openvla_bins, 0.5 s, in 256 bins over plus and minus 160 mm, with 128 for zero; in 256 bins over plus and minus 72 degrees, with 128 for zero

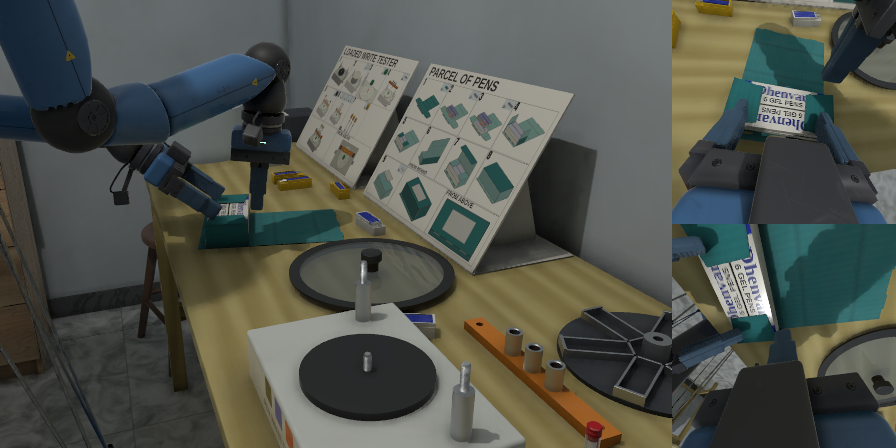R -134 -39 1045, -11 93 34, 99 6 16, 0. L -217 -43 1100, 78 55 31, 12 35 -93, 94. Base. Camera 413, -1 -93 -36

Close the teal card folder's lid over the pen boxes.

214 125 176 130 132 118 0 128 128 128 128 128 128 254 128 128 128
